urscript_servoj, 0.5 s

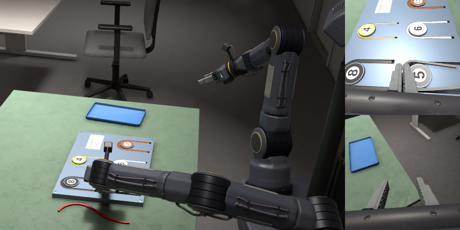R joints 78 -9 -11 114 71 43 75, 207 -629 166, 67 -47 -58, -58 -82 0, 50. L joints -5 70 31 51 1 57 90, 610 -138 43, -6 -77 -64, -97 19 -15, 3. Torso joints 386. Camera 659 1161 989, -16 -86 -48, -99 14 8
servoj([1.3683, -0.1615, -0.1882, 1.9812, 1.2394, 0.7535, 1.3089]) # right
rq_move(138) # right
servoj([-0.0839, 1.2249, 0.5423, 0.8875, 0.0214, 0.9936, 1.5662]) # left
rq_move(249) # left
set_torso([0.386])

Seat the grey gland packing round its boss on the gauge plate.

servoj([-0.0805, 1.2262, 0.5389, 0.9011, 0.0229, 0.9902, 1.5669]) # left
rq_move(214) # left
